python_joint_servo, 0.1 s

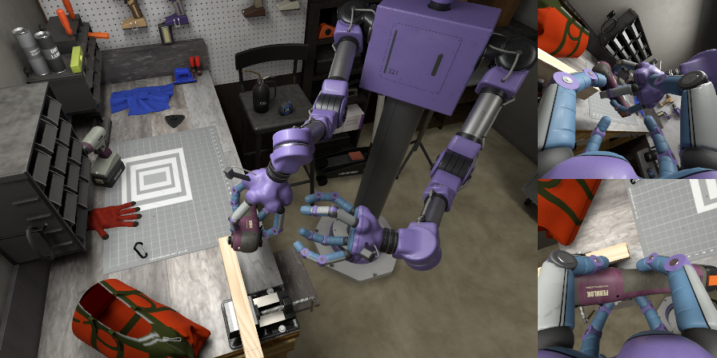R joints 60 -13 56 110 125 -30, 816 -194 186, 29 -28 -91, -93 16 -34, 74, tips 0 -56 177, 42 -7 177, -6 38 176, -44 5 175. L joints 43 -4 61 -123 86 -88, 787 -40 258, 28 -96 0, 19 5 98, 105, tips 0 62 179, 63 0 179, 0 -62 179, -62 0 179. Camera 1254 136 948, -58 -35 -74, -53 85 1
right.servo_j([1.046, -0.227, 0.975, 1.914, 2.187, -0.520])
right.gripper.move(0.074)
right.move_thumb(0.000, -0.056, 0.177)
right.move_index(0.042, -0.007, 0.177)
right.move_middle(-0.006, 0.038, 0.176)
right.move_ring(-0.044, 0.005, 0.175)
left.servo_j([0.758, -0.069, 1.070, -2.146, 1.505, -1.540])
left.gripper.move(0.105)
left.move_thumb(0.000, 0.062, 0.179)
left.move_index(0.063, 0.000, 0.179)
left.move_middle(0.000, -0.062, 0.179)
left.move_ring(-0.062, 0.000, 0.179)

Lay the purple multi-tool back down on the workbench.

right.servo_j([1.001, -0.257, 0.958, 1.858, 2.210, -0.650])
right.gripper.move(0.060)
right.move_thumb(0.000, -0.045, 0.174)
right.move_index(0.005, 0.007, 0.158)
right.move_middle(0.007, 0.008, 0.160)
right.move_ring(-0.014, -0.005, 0.162)
left.servo_j([0.758, 0.009, 1.071, -2.093, 1.557, -1.564])
left.gripper.move(0.104)
left.move_thumb(0.000, 0.061, 0.179)
left.move_index(0.062, 0.000, 0.179)
left.move_ring(-0.062, 0.001, 0.179)
